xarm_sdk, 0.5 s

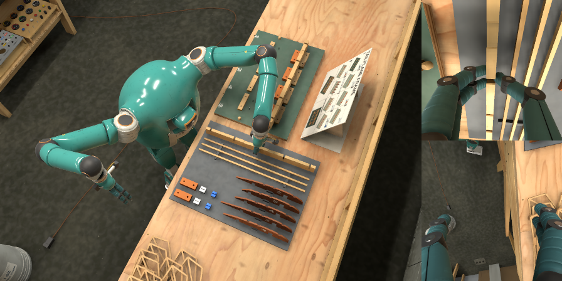R 226 -455 236, 4 3 -100, 98 18 5, 126, tips 0 -75 146, 12 74 147, -12 74 147. L 482 141 62, -1 4 -100, 31 -95 -4, 7, tips 0 11 145, 12 -13 146, -12 -12 146. Base. Camera 930 -514 1681, -35 29 -89, 72 69 -6
right.set_servo_cartesian([225.6, -455.0, 236.3, 177.3, -1.0, 100.3])
right.set_gripper_position(850)
right.move_thumb(0.0, -74.9, 145.6)
right.move_index(11.5, 73.6, 146.7)
right.move_middle(-11.5, 73.7, 146.7)
left.set_servo_cartesian([482.2, 140.9, 62.2, -177.7, 0.0, 18.3])
left.set_gripper_position(44)
left.move_thumb(0.0, 11.3, 144.8)
left.move_index(11.5, -12.6, 146.1)
left.move_middle(-11.5, -12.1, 146.1)
base.move(0.0, 0.0, 0.0)

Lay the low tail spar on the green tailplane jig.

right.set_servo_cartesian([225.4, -455.0, 236.3, 177.3, -1.0, 100.3])
left.set_servo_cartesian([441.3, 192.9, 121.0, -177.7, -0.1, 4.4])
left.set_gripper_position(0)
left.move_thumb(0.0, -8.7, 134.8)
left.move_index(11.5, 3.3, 139.1)
left.move_middle(-11.5, 4.7, 139.0)
base.move(-0.1, -0.2, 0.0)
